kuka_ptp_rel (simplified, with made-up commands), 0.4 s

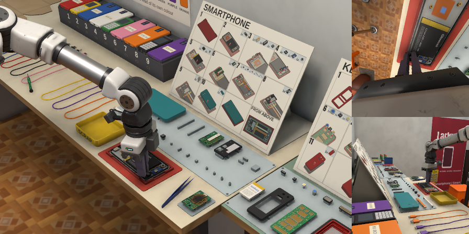R joints -37 104 106 121 87 70 -6, 633 -144 27, 2 0 -100, 97 25 2, 8. Torso joints 619. Camera -232 -897 949, 67 49 -56, 57 -82 -5

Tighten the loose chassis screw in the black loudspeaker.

PTP_REL {A1 -0.06, A2 0.86, A3 0.45, A4 0.15, A5 -1.55, A6 -1.10, A7 -38.15}
GRIP(8.9)
